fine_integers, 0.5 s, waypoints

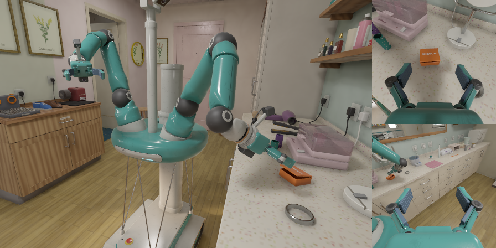R 399 -49 302, 52 82 -22, 84 -55 -4, 96. L 294 601 95, -47 73 -50, 84 54 1, 96. Camera 886 535 335, -89 -37 -27, -39 92 3
39929,-4874,30214,-18284,-9539,-14287,9598,29421,60122,9537,-10220,-18915,-6010,9600

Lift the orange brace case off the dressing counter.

39926,-4868,30215,-18279,-9542,-14288,9600,28207,60571,6957,-8953,-19006,-5428,9600
